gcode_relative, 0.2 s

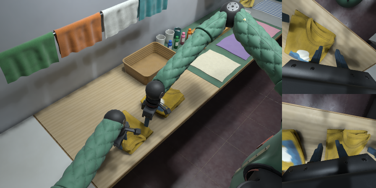R 634 49 71, 4 12 -99, -36 93 9, 42. L 631 227 71, 4 -18 -98, -36 91 -18, 41. Base. Camera 144 620 1027, 48 -51 -71, -71 -70 2

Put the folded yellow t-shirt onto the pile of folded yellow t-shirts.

T1 G91 G1 X7.3 Y2.2 Z-5.5 A1.3 B2.2 C-7.0 S41.7
T2 G91 G1 X4.9 Y-2.5 Z-5.8 A0.1 B-0.6 C-7.1 S41.0
